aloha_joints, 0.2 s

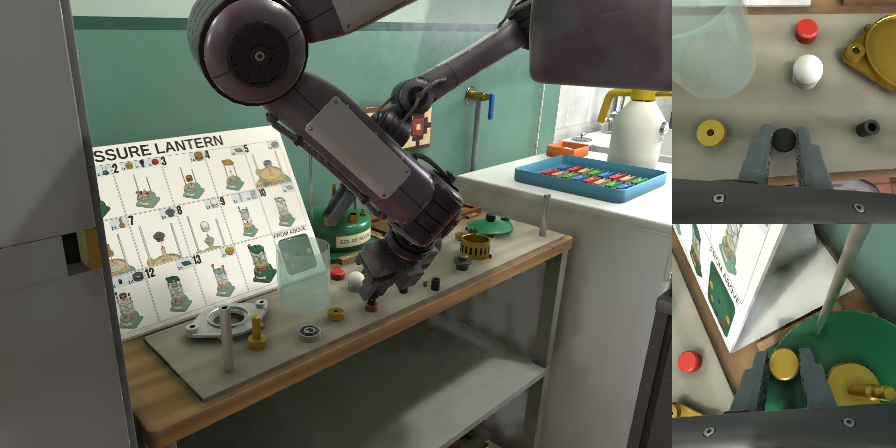R joints 72 16 -111 73 -24 -2 -102, 546 77 87, 24 54 -81, 91 -41 0, 25. L joints 46 58 -128 120 40 -52 -111, 315 183 44, 58 -8 -81, -14 -99 0, 20. Torso joints 835. Base. Camera -243 740 433, 72 -61 -33, -65 -76 0
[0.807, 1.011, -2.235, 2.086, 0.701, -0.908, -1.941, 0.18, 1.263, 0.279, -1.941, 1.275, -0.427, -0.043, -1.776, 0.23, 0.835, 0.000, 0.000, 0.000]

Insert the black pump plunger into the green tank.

[0.806, 1.010, -2.234, 2.083, 0.701, -0.908, -1.940, 0.13, 1.195, 0.285, -1.862, 1.365, -0.448, -0.375, -1.522, 0.13, 0.835, 0.000, 0.000, 0.000]
